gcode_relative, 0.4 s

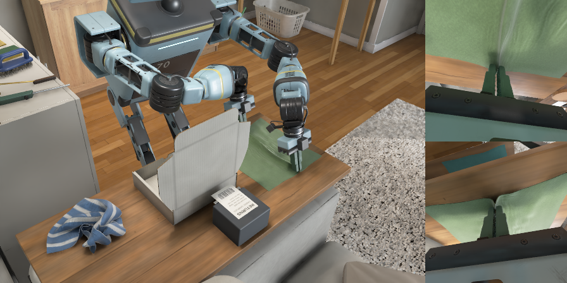R 433 109 25, 31 1 -95, -4 100 0, 2. L 696 116 23, 30 1 -95, -2 100 0, 5. Base. Camera 1263 -703 866, -61 49 -62, 61 79 3

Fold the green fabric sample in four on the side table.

T1 G91 G1 X-3.3 Y22.7 Z60.9 A5.7 B0.3 C0.5 S4.2
T2 G91 G1 X-5.0 Y21.4 Z62.1 A-1.9 B-0.1 C0.7 S0.3
